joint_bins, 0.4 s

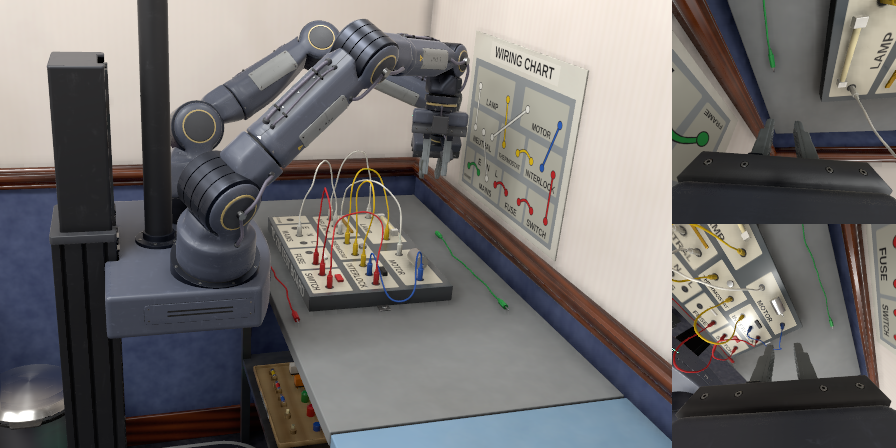R joints -25 55 12 57 -31 90 -29, 538 9 264, -6 -14 -99, 93 -36 -1, 28. L joints 5 58 19 61 -67 76 -72, 645 280 163, 11 45 -88, -98 21 -1, 28. Torso joints 534. Base. Camera -102 -1431 750, 27 89 -37, 96 -27 6

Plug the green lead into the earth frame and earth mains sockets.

144 146 116 110 97 133 61 64 100 147 105 135 91 124 153 64 128 128 128 128
